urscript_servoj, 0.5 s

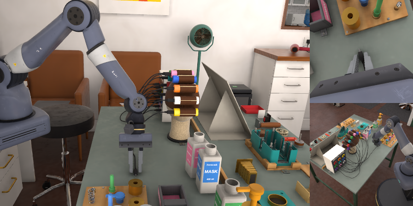R joints 64 60 82 -38 38 104, 210 -494 17, -29 -27 -92, -68 73 0, 18. Torso joints 524. Base. Camera -439 -1042 545, 76 56 -32, 60 -80 4
servoj([1.1111, 1.0529, 1.4265, -0.6706, 0.6573, 1.8191])
rq_move(212)
set_torso([0.524])
set_base([0.000, 0.000, 0.0000])

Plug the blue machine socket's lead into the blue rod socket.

servoj([1.1116, 1.0532, 1.4259, -0.6697, 0.6587, 1.8182])
rq_move(255)
